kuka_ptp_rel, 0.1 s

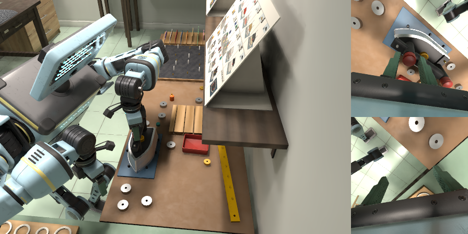R joints 141 51 -86 127 -72 97 5, 405 -200 109, -1 0 -100, 95 -30 -1, 97. L joints 149 17 -88 100 113 -94 126, 448 18 166, 0 0 -100, -66 75 0, 39. Torso joints 255. Base. Camera 882 -586 862, -31 70 -65, 92 40 -1

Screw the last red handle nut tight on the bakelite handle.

L: PTP_REL {A1 0.02, A2 0.01, A3 -0.01, A4 0.03, A5 -0.05, A6 0.01, A7 0.03}
L: GRIP(0.1)
